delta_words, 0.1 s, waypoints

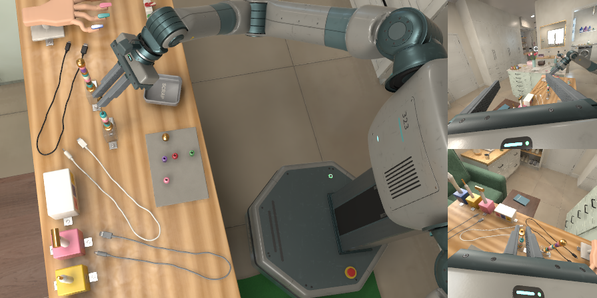R -208 1054 472, -62 69 -36, -49 0 87, 17. L -24 832 -60, -70 7 71, 71 0 70, 128. Base. Camera 2115, 8 95 31, 100 -9 0

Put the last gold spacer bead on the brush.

R left 11 down 2 away 2 tipaway 0 close 17 L right 1 up 1 tipaway 0 B500500500
